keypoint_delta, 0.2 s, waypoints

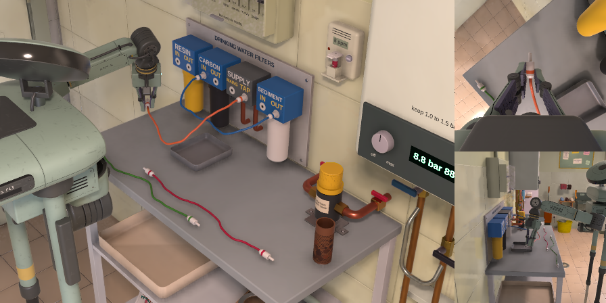R -244 1066 1939, -6 95 32, 100 3 9, 14. Base. Camera 1190, 0 54 84, 100 0 0

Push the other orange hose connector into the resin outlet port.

R508483507526499508497498499 B500500500
